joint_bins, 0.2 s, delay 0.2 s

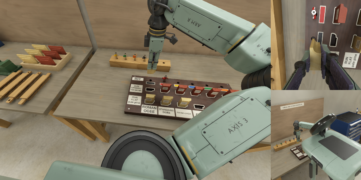R joints 61 113 -70 107 -63 100 138, 656 -9 154, 2 0 -100, -100 -9 -2, 18. Torso joints 608. Base. Head 9 52. Camera 231 11 471, 61 9 -78, 15 -99 0

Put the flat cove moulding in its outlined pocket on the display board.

159 120 138 137 127 135 110 0 128 128 128 128 128 128
